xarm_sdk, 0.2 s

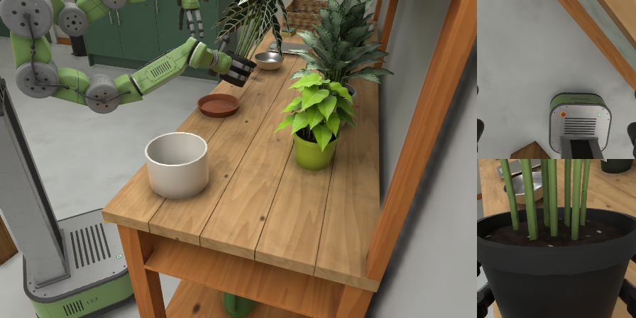R 704 -123 131, 79 41 -45, 38 -91 -16, 113, tips 18 -65 147, 18 65 147, -18 59 147, -18 -59 147. L 652 190 194, 0 0 -100, 0 -100 0, 126, tips 18 74 147, 18 -74 147, -18 -74 147, -18 74 147. Camera 118 -1273 610, 38 73 -57, 89 -46 2
right.set_servo_cartesian([704.3, -123.4, 131.1, -160.6, -61.3, 5.4])
right.set_gripper_position(762)
right.move_thumb(18.0, -64.5, 147.4)
right.move_index(18.4, 64.5, 147.4)
right.move_middle(-18.4, 58.6, 147.1)
right.move_ring(-18.4, -58.8, 146.9)
left.set_servo_cartesian([652.5, 190.4, 193.6, 179.9, 0.1, 0.0])
left.set_gripper_position(850)
left.move_thumb(18.4, 74.0, 146.6)
left.move_index(18.4, -74.1, 146.5)
left.move_middle(-18.4, -74.1, 146.5)
left.move_ring(-18.4, 74.1, 146.5)

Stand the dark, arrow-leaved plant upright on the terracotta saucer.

right.set_servo_cartesian([688.4, -132.2, 132.5, -160.1, -68.0, 7.2])
right.set_gripper_position(663)
right.move_thumb(18.3, -35.1, 149.0)
right.move_index(18.4, 19.3, 147.6)
right.move_middle(-18.4, 14.3, 143.5)
right.move_ring(-18.4, -14.4, 143.7)
left.set_servo_cartesian([652.5, 190.5, 193.7, 180.0, 0.0, 0.0])
